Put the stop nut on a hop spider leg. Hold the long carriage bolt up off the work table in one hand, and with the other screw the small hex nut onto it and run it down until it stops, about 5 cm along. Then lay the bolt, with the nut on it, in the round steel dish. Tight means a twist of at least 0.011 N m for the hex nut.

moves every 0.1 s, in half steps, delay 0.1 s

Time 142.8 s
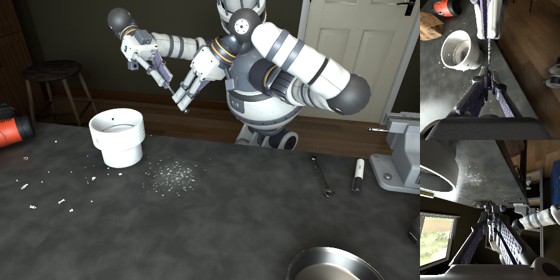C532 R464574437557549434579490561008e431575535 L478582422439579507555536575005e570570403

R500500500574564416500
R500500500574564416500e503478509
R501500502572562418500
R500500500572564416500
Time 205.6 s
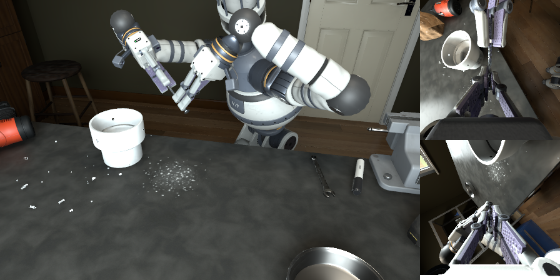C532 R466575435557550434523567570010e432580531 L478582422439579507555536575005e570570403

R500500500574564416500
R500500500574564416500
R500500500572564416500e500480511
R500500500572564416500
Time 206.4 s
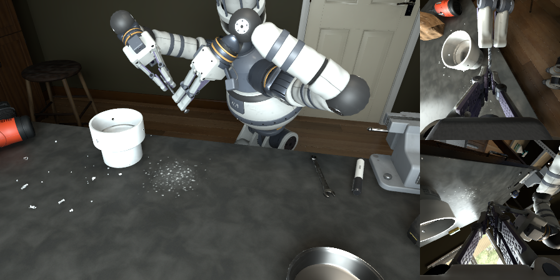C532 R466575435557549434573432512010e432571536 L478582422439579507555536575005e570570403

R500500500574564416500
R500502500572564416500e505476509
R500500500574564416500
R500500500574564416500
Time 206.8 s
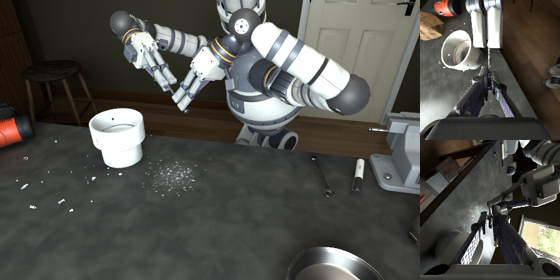C532 R466575435557550434516415450010e433566537 L478582422439579507555536575005e570570403

R500500500574564416500
R500498500572564418500
R500498500572562418500e515470505
R500500500572562418500
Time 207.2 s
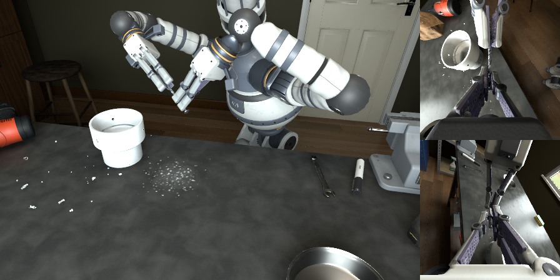C532 R466575435557549435454453425010e435561539 L478582422439579507555536575005e570570403

R500500500572564418500
R500498500574564416510e518468504
R502498499574564416500
R500500500568560424500
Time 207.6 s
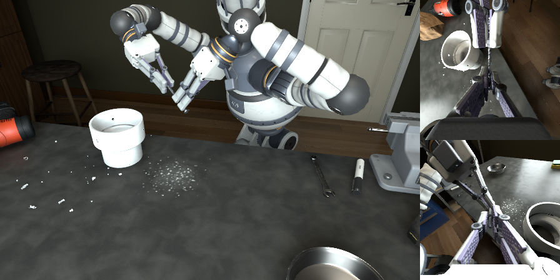C532 R466575435558549434418536455010e440553539 L478582422439579507555536575005e570570403

R500500500544540452500
R500500500518516480500
hold
hold
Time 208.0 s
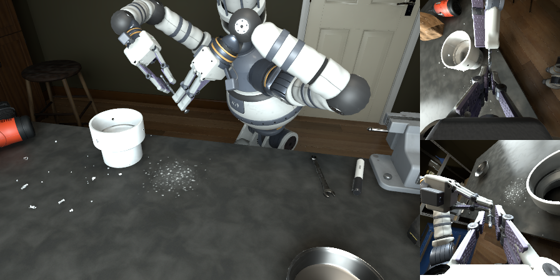C532 R466575435557549434427567487020e442550540 L478582422439579507556536575005e570570403

R500500500500500500500
hold
hold
R500500500472476534500e487516500
R501500502443450566500
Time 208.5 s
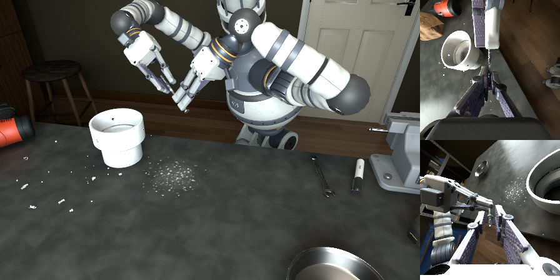C532 R466575435557550434426566486020e442550539 L478582422439579507555536575005e570570403

R501500502428438584500
R500500500428438584500
R500500500428436584500e481534494
R500502500428436584500
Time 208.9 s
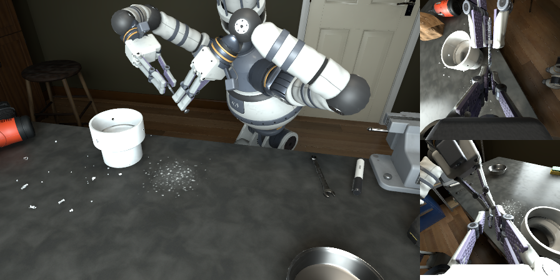C532 R466575435556550434424500435020e438555540 L478582422439579507555536575005e570570403

R498502501428436584500
R500500500430438583500
R500502500430436583500e488534490
R500502500428436584500
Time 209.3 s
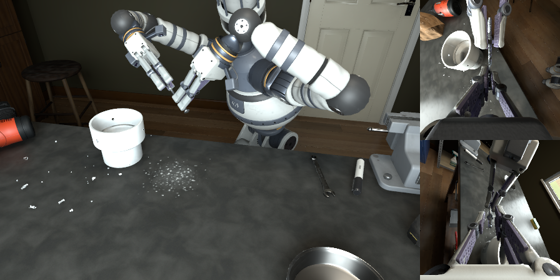C532 R466575435556550435486428432020e434563538 L478582422439579507555536575005e570570403

R497502499428436582500
R499498498426436584500
R499500498426436584500e492532490
R500500500428436584500
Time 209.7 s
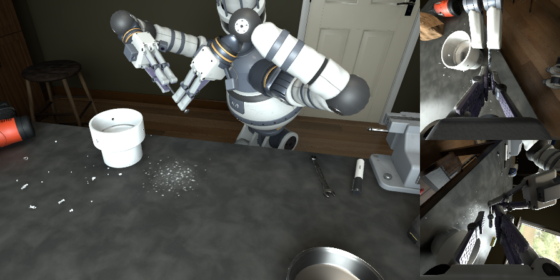C532 R466575435557550434555418484020e432569536 L478582422439579507555536575005e570570403

R499500498428436584500
R499498498428438584500e495528487
R500500500426436584500
R500500500426436584500
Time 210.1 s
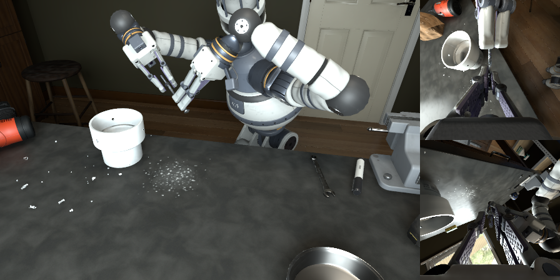C532 R465575435556550434582469547020e432575534 L478582422439579507555536575005e570570403

R502498499428436584500
R502500499428436584500e502522487
R500500500428438584500
R500498500426438584500e500524489
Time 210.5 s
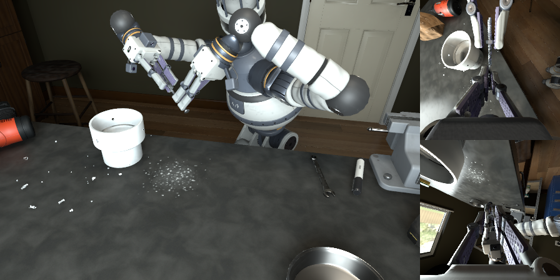C532 R466575435557550434549544575020e432579532 L478582422439579507555536575005e570570403

R502502499428436584500
R502500499428436584500
R502498499428436584500e504518488
R500500500428436584480
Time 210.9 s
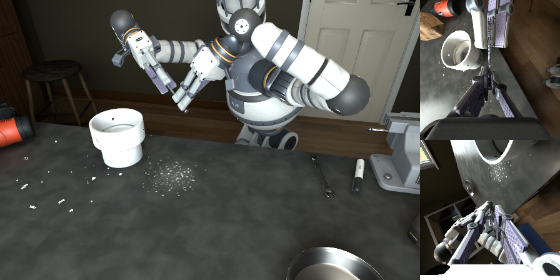C532 R466575435557550434480586548020e432583529 L478582422439579507555536575005e570570403

R500500500426436584500
R500502500436444575500e503516490
R501500502483486519500
R500500500536532459500
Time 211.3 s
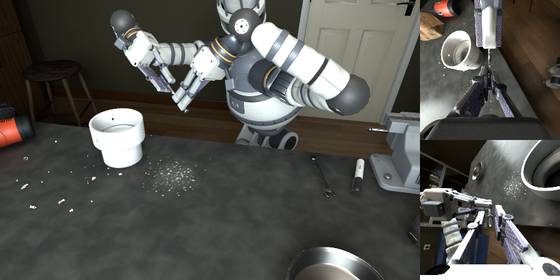C532 R466575435557550434436577503010e433586527 L478582422439579507555536575005e570570403

R499500498566558423500
R499500498572564416500e497486510
R497500499572564416500
R500500500574564416500
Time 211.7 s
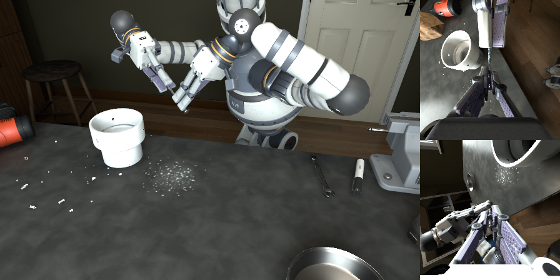C532 R466575434557550434495582558008e432583530 L478582422439579507555536575005e570570403

R500500500572564416500e498482507
R500500500574564416500
R498502501574564416500
R498502501572564416500e499478509
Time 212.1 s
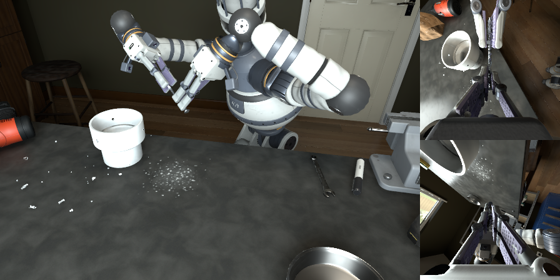C532 R466575434557550434554537575008e432580531 L478582422439579507555536575005e570570403

R500500500574564416500
R500500500572562416500
R500500500572564416500e501480508
R500500500572564416500
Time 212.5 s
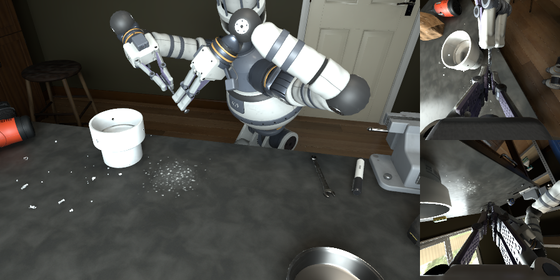C532 R466575434557550434581454535008e432574534 L478582422439579507555536575005e570570403

R500500500574564416500
R501500502572562416500
R501500502572564416500
R501500502574564416500e506474511
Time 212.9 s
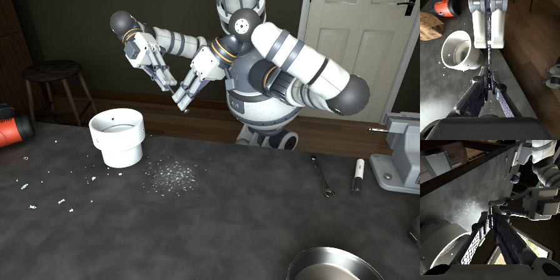C532 R466576435557550434541414470008e433569537 L478582422439579507555536575005e570570403

R500498500572562418500
R502500499572562418500
R502500499572564416500
R502498499572564416500e511472507
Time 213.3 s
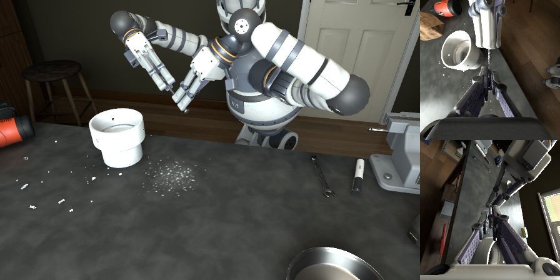C532 R466576435557550435471438427008e435563538 L478582422439579507555536575005e570570403

R500498500572564416500
R500500500574564416500
R500500500572562418500
R500498500572564418512e518468502
